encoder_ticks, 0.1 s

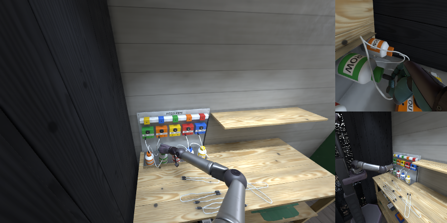R joints 43 101 78 78 -73 8 -98, 759 88 175, 88 1 -47, -1 100 1, 0, tips 19 41 103, 19 54 105, 7 45 63, -10 43 56, -22 42 51. Torso joints 836. Base. Camera 30 141 931, 87 -11 -47, -13 -99 0
2533,3192,2933,2933,1220,2141,931,0,19,41,103,19,54,105,7,45,63,-10,43,56,-22,42,51,836,0,0,2048

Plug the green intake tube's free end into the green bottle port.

2532,3215,2936,2923,1216,2145,909,0,22,64,86,25,29,87,7,45,62,-10,43,55,-22,42,51,836,0,0,2048
